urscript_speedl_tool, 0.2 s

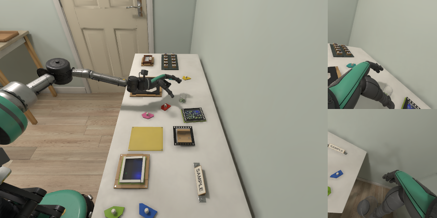R -160 366 8, 0 100 -1, 95 0 -30, 96, tips 15 -12 123, 21 106 124, 4 106 125, -13 107 122, -28 104 102. L 65 528 732, 87 44 -24, -36 21 -91, 94, tips 15 8 124, 24 -100 126, 6 -101 125, -10 -40 66, -21 -39 59. Base. Camera 1410, 1 68 73, 100 -1 0

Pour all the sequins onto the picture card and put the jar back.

speedl(in_tool([0.000, 0.000, 0.000, 0.00, 0.00, 0.00]), a=5) # right
rq_move(0) # right
set_thumb([0.000, 0.000, 0.000]) # right
set_index([0.000, 0.000, 0.000]) # right
set_middle([0.000, 0.000, 0.000]) # right
set_ring([0.000, 0.000, 0.000]) # right
set_little([0.000, 0.000, 0.000]) # right
speedl(in_tool([-0.042, 0.009, 0.048, 0.00, 0.00, 0.00]), a=5) # left
rq_move(26) # left
set_thumb([0.000, -0.009, 0.002]) # left
set_index([0.000, 0.015, -0.002]) # left
set_middle([0.001, 0.019, 0.000]) # left
set_ring([0.000, 0.000, 0.000]) # left
set_little([0.000, 0.000, 0.000]) # left
set_base([0.000, 0.000, 0.00])
